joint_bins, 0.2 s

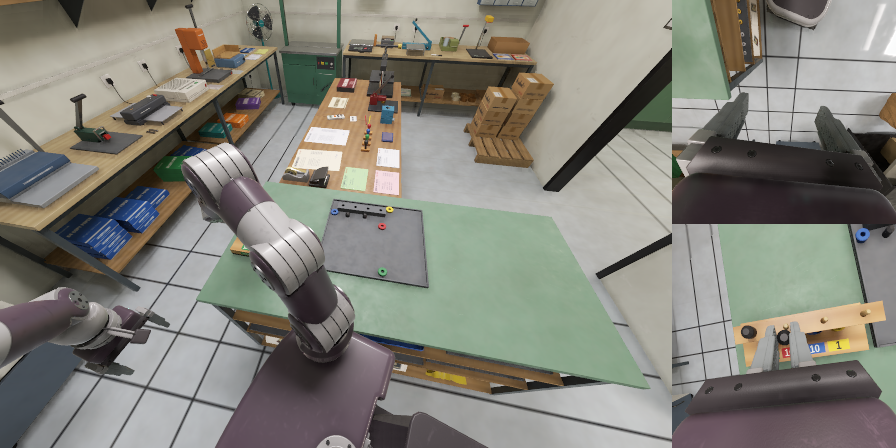R joints 17 24 25 95 -64 33 -67, 468 -431 191, 13 -55 -82, -97 -24 0, 19. L joints -25 35 -7 107 0 44 31, 434 13 212, 0 0 -100, -11 99 0, 94. Torso joints 751. Base. Head -65 50. Camera -25 -71 802, 27 -58 -77, -90 -43 0

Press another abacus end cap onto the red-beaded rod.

131 130 127 126 128 127 126 0 128 128 128 128 128 128 128 255 128 128 128 128 128 128
